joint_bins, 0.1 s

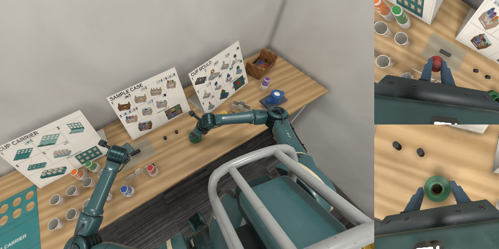R joints 72 36 -83 99 -120 69 36, 535 -98 64, 37 19 -91, 48 -88 1, 66. L joints 81 54 -74 102 -119 85 61, 557 292 180, 46 12 -88, 26 -97 0, 21. Torso joints 368. Base. Camera 111 114 936, 48 -20 -85, -50 -86 -8

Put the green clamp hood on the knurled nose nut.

128 129 128 130 127 128 129 153 128 128 128 128 128 128 128 1 128 128 128 128
